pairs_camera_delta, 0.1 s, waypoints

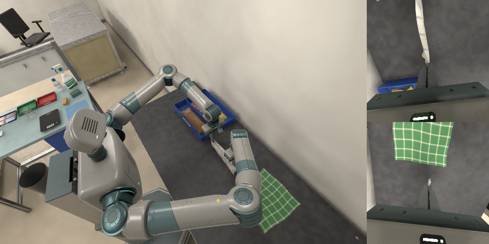R 291 232 1065, 14 63 77, -85 47 -23, 2. L 190 112 1191, 14 63 77, -85 47 -23, 2. Base. Camera 1150, -13 -63 -77

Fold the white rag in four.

R: position x=+3 y=-2 z=+1 rotation rx=+0.3 ry=+0.0 rz=+0.0 grip=-2 | L: position x=+4 y=-2 z=+0 grip=-2 | base forward=+0 left=-1 turn_left=+0.0
